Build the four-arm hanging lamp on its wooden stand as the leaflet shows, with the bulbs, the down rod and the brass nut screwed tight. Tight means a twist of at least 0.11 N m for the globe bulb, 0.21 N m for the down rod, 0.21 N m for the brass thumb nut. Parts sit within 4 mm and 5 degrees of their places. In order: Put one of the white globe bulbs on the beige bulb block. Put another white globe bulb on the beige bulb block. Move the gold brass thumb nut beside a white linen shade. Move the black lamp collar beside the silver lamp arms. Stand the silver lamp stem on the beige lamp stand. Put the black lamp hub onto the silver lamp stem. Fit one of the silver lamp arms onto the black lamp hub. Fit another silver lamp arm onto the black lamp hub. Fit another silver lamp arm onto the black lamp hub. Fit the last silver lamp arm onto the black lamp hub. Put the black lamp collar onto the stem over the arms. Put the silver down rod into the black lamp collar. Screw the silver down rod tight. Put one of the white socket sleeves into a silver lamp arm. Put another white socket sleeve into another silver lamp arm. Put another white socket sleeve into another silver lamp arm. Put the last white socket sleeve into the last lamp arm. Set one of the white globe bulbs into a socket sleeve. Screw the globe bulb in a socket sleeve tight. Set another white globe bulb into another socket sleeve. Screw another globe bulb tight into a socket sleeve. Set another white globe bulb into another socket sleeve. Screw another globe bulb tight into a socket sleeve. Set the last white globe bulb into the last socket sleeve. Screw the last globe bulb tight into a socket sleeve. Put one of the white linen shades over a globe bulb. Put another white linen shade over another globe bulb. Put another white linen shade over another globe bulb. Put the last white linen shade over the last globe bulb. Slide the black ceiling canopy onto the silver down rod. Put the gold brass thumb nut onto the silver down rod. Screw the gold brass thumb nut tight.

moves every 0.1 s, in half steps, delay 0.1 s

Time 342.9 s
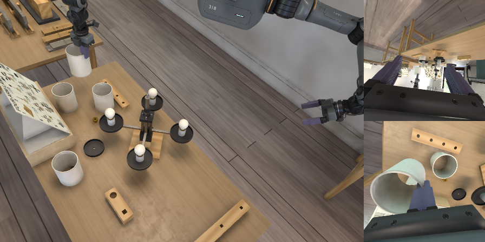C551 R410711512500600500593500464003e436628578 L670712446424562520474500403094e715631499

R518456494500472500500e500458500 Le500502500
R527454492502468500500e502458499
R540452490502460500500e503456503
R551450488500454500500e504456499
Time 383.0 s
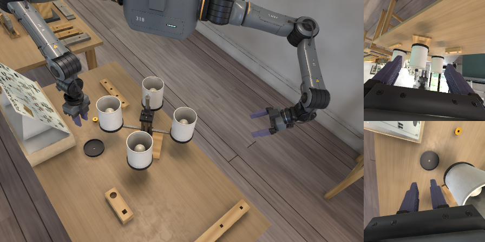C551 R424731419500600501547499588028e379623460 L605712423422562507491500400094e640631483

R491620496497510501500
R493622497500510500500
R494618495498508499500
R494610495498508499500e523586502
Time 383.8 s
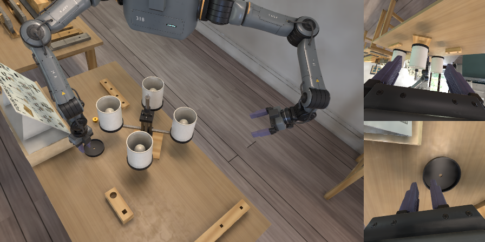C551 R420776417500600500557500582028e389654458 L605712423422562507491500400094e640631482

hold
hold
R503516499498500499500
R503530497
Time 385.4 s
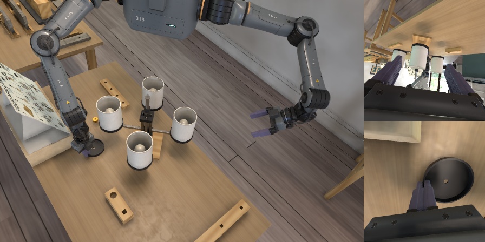C551 R420786417500600500557500582004e393660458 L605712423422562507491500400094e640631482

hold
R501472498
R503444493e478460495
R506426476e483448490
R513416460e493448486
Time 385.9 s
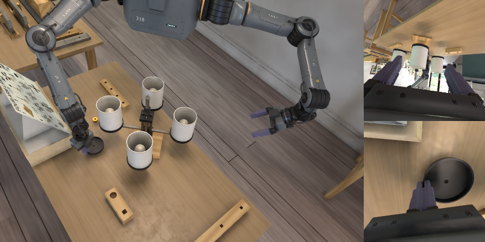C551 R421776415500600499557501582004e390653457 L605712423422562507491500400094e640631482

R520404445e505446478
R522398435e516444474
R521394433e520444474
R521392433e524446476
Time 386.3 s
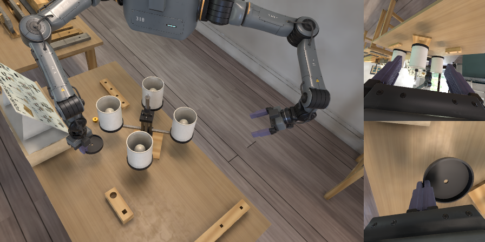C551 R425753401500600499557501582004e392641452 L605712423422562507491500400094e640631482

R523394434501502498500e532442473
R523394434e536446472
R524392432e544448476
R523392434e552446473
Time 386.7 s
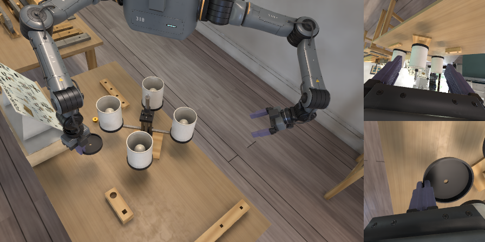C551 R430730387500600500558500581004e399629447 L605712423422562507491500400094e640632483

R523392434
R523396434
R524396436e589448478
R527394440e607448482
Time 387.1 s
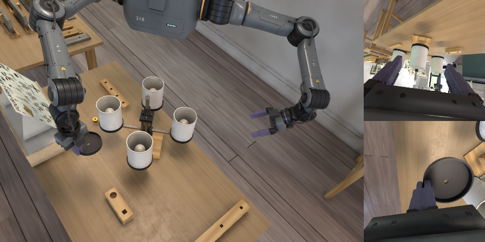C551 R435706372501600500558500581004e415618441 L605712423422562507491500400094e640631482

R539390456e598448491
R551396483e569442502
R556428523e508438512
R554462555e459444519
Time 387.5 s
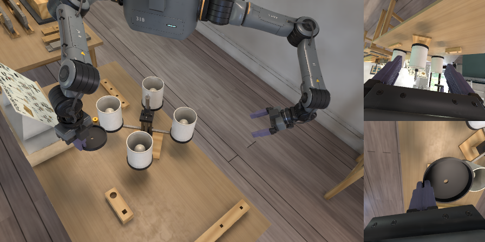C551 R446685368500600500558500581004e428605441 L605712423422562507491500400094e640631482

R554476575e446446522
R559486588e450446528
R564496601e457454527
R567500611e462472520
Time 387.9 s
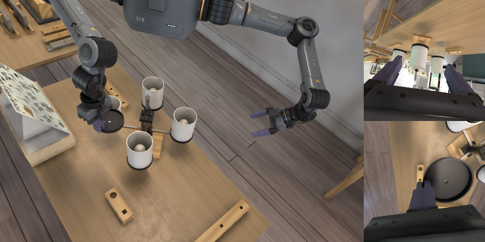C551 R459682387500600499558501581004e417594447 L605712423422562507491500400094e640631482

R567500611e472486514
R567500611e483492508
R565500610e497486507
R565500606e514474508
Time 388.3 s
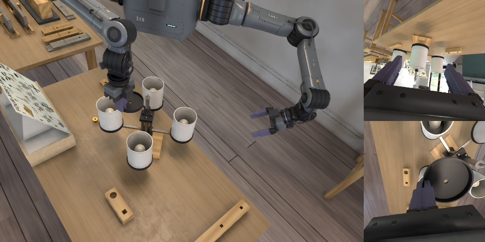C551 R473682411500600499558501581004e413590450 L605712423422562507491500400094e640631482

R560504597e520482505
R543514570e517500497
R525522542e510512491
R512522518e507514490
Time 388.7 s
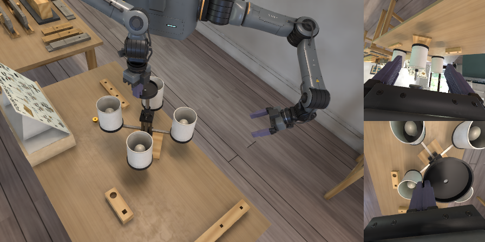C551 R483684427500600499558500581004e417589450 L605712423422562507491500400094e640631483

R505518504e503510493
hold
hold
R500500500500502500500
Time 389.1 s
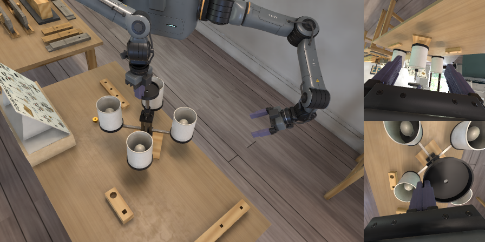C551 R484687428500600500558500581004e417590449 L605712423422562507491500400094e640631482

hold
R500500500
R500504500
R503516499503500499500
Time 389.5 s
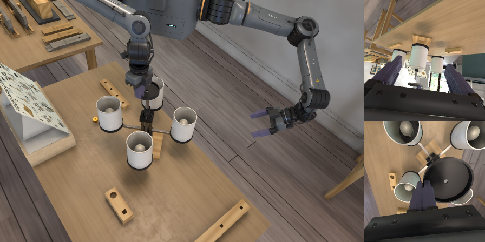C551 R484687428500600500559500581004e417590449 L605712423422562507491500400094e640631482

R505524498
R503524499
R500518500
hold
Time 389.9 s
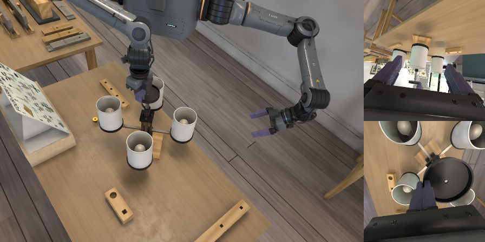C551 R484692428501600501559499581004e418594447 L605712423422562507491500400094e640631482

hold
R500510500
R500522500
R500516500
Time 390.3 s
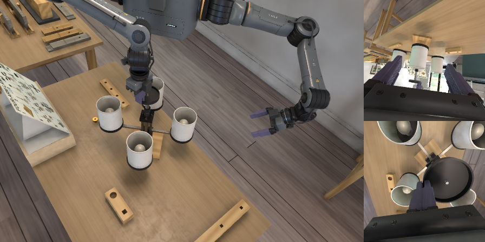C551 R484695427501600501559499581004e419595446 L605712423422562507491500400094e640631482

R500504500
hold
hold
R500502500500500500521
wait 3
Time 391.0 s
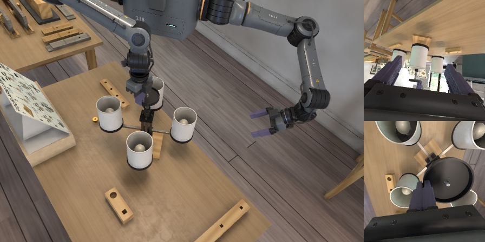C551 R484695427501600501559499581004e418596446 L605712423422562507491500400094e640631482

hold
hold
hold
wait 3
R490472502499502502500
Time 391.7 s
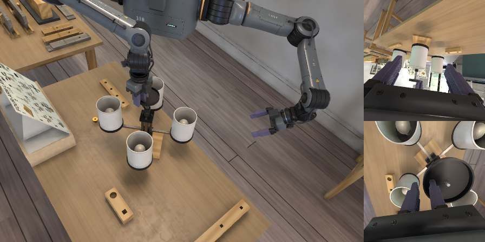C551 R484696427501600501559499581025e418596446 L605712423422562507491500400094e640631482

R471448507501506503523
R429452512504514506500e447466531
R393468518507522508500e423474540
R378476522507528508500e412482546
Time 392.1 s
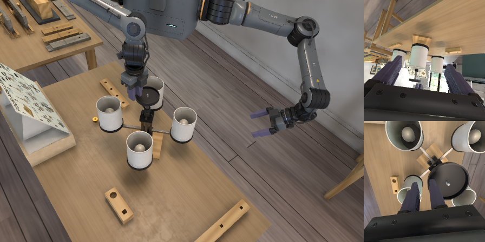C551 R473687430498600502565500576032e407590452 L605712423422562507491500400094e640631482

R375478525509528509500e419468558
R375478525509528509500e425468565
R375480525509528509500e425484565
R373490529511530509500e428494562
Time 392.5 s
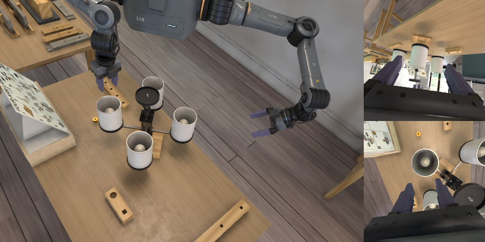C551 R446682435493599510580499560048e389585466 L605712423422562507491500400094e640631483

R379508531512534508500e444494556
R399546536514538508500e454514534
R423580540514538508500e464544506
R455606537515534507500e468572483
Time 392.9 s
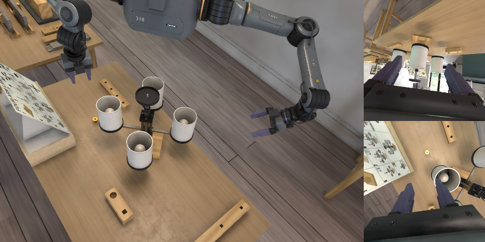C551 R422688443492597521593499537048e378589474 L605712423422562507491500400094e640631482

R481618533514530504500e482582468
R494624532511528505500
R499624532509528504500e485596474
R501622531510528502500e487610481
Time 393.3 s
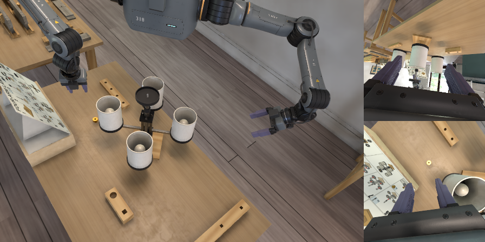C551 R417714450495595532599500514048e375609467 L605712423422562507491500400094e640631482

R501622531511528500500e486614492
R501622531509528500500e490608498
R501624531509528500500e493610510
R502624529509528500500
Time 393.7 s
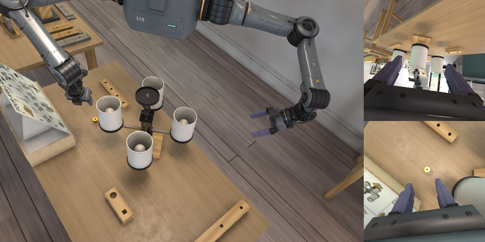C551 R418741457503591540600500492048e373633466 L605712423422562507491500400094e640631483

R502620529510526498500e506598516
R501612527508524497500e513592515
R501602527508522497500e517574512
R503576519505518498500e517552506
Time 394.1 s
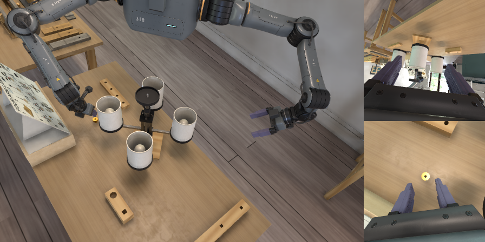C551 R418767464513588546596500473048e377653469 L605712423422562507491500400094e640631482

R501550512503512499500
R498524504500506500500
R500508500
hold
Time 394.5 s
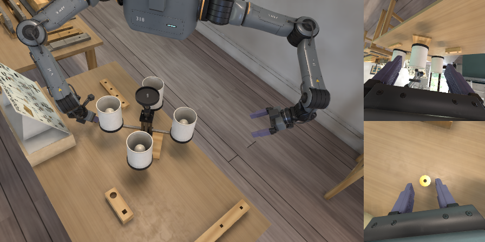C551 R418777466517587547594500466048e378658469 L605712423422562507491500400094e640631482

hold
R503514508
R508530517
R511536520
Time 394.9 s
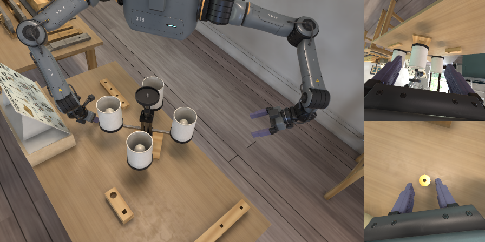C551 R419779467517587547594500466048e379660470 L605712423422562507491500400094e640631482

R509530515
R503518508
hold
hold
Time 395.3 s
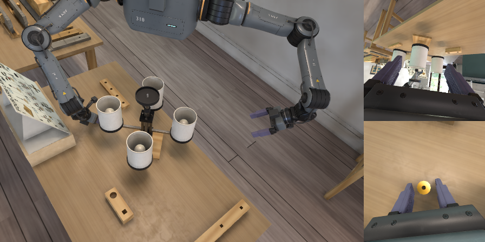C551 R420784470517587547594500466048e381663470 L605712423422562507491500400094e640631482

R500498500500500500460
R500500500500500500460
R500500500500500500460
R500500500500500500460
R500500500500500500472
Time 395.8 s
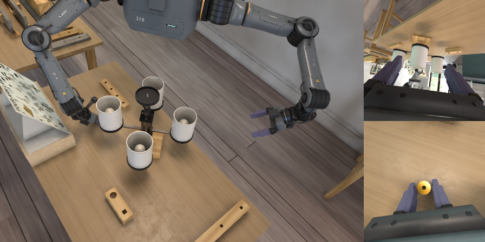C551 R420784470517587547594500466026e381663470 L605712423422562507491500400094e640631482

hold
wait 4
R500472500
R500444500
R496422498500498500500e467448505
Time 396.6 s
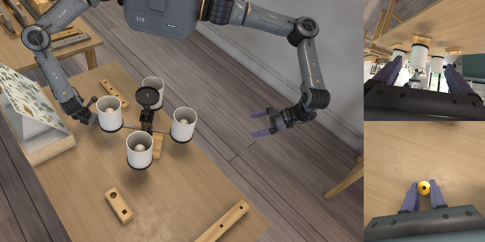C551 R421780470517587547594500466025e377660471 L605712423422562507491500400094e640631482

R498408499501494498500e468440503
R500392500500492500500e465434509
R499380502502490501500e468436512
R497376501503488499500e473434512
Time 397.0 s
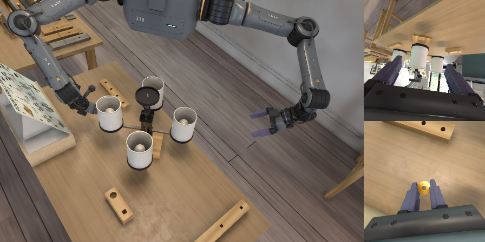C551 R420759470515587547595500470025e370645474 L605712423422562507491500400094e640631482

R497374501503490499500e476434514
R498374499502490501500e480426515
R498374499502490501500e489414506
R499374502503488499500e496402505
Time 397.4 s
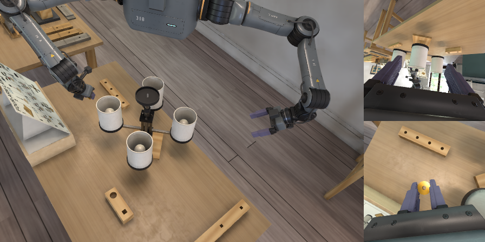C551 R420731470511587548598500478025e365628477 L605712423422562507491500400094e640631482

R500374500503488499500e505392504
R501374498502490501500e511392509
R506374496502490501500e518388513
R525380489503488499500e535398500
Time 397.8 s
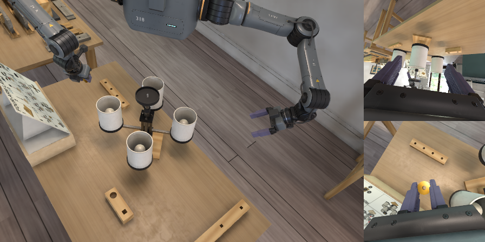C551 R420703470507587548599500486025e367605479 L605712423422562507491500400094e640631482

R547390477503486499500e556400483
R575418465502486501500e573420458
R596444457502486501500e585448437
R609470452503488499500e590474426
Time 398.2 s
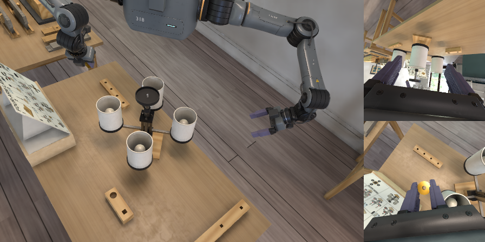C551 R432682464501587549600501497025e382588471 L605712423422562507491500400094e640631482

R614490450501490498500e595490424
R617498449501490498500e602500427
R617500449499490497500e609504437
R618502447498490499500e614504446
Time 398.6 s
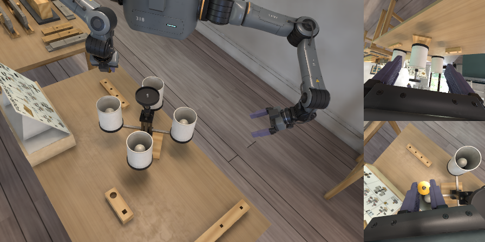C551 R457680453497586550600500505025e404586456 L605712423422562507491500400094e640631482

R615500448498490499500e623506456
R612500449499490497500e624506468
R604504452501490498500e621508480
R579512465
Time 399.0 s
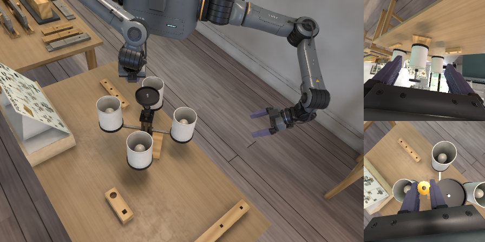C551 R481680442493586550599500513025e432587448 L605712423422562507491500400094e640631482

R547522479498496499500
R520524489
R506520496
R501510498
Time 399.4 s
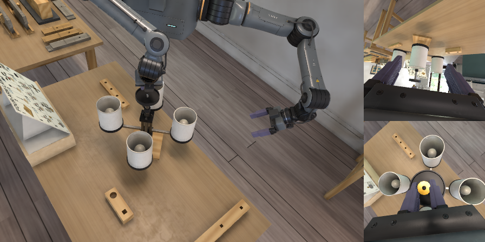C551 R490684438492587549599500516025e439591446 L605712423422562507491500400094e640631482

hold
hold
hold
hold
R500518500
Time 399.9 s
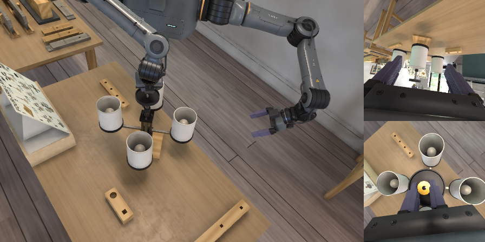C551 R490685438492587549599500516025e439591446 L605712423422562507491500400094e640631482

R502536501501500498500
R502536501
R501526498
R500516500
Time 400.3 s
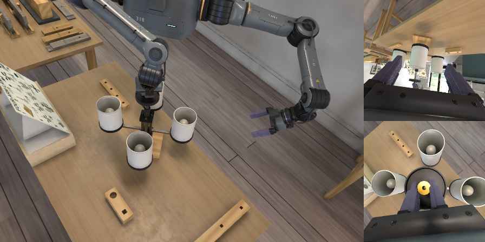C551 R491692438493586550599499516025e439596444 L605712423422562507491500400094e640631482

hold
hold
R499504502498500499515
hold
hold
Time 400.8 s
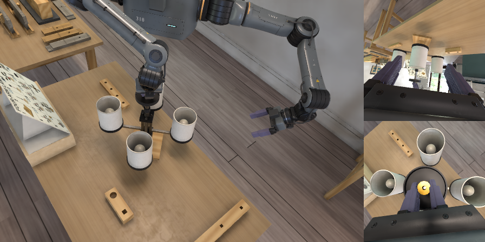C551 R491692438493587549599499516025e439596444 L605712423422562507491500400094e640631482

hold
R500500500500500500500
hold
R501500498494488499500
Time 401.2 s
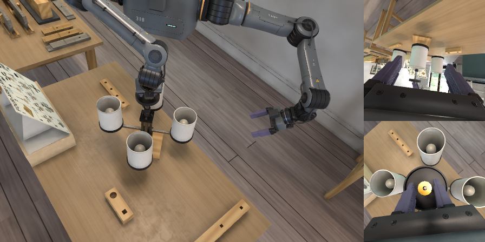C551 R491692438493587549599499516040e439597444 L605712423422562507491500400094e640631482

R501500498484466497500e520468513
R500500500477450492500
R498500499474444489500
R499500497473442486500e495458522
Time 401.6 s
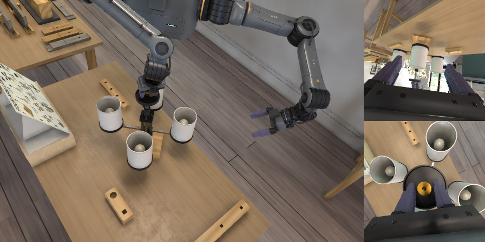C551 R490692438484594531588499547040e442589447 L605712423422562507491500400094e640631482

R499500497475442482500
R501500498479442479500
R501500498481442478500e467470516
R501500498484446477500
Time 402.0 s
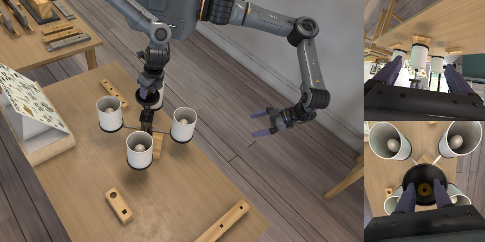C551 R491693437490599508558499581040e437582451 L605712423422562507491500400094e640631482

R503500499487452479500
R500500500492440483500
R500500500497412492500e495478515
R500500500501392498500
